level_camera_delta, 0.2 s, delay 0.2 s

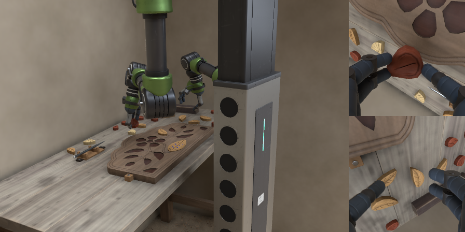R 57 450 1666, -30 86 41, -77 -47 42, 58, tips 0 -38 145, 12 37 147, -12 37 147. L -199 455 1428, -12 87 48, -26 43 -86, 38, tips 0 28 145, 12 -27 147, -12 -28 147. Base. Camera 560, -1 29 96, 100 3 0

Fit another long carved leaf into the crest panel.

R538518543485439457499t500500500i500501500m500500500 L521523474459565513485t500492498i500507498m500507499 B500500500
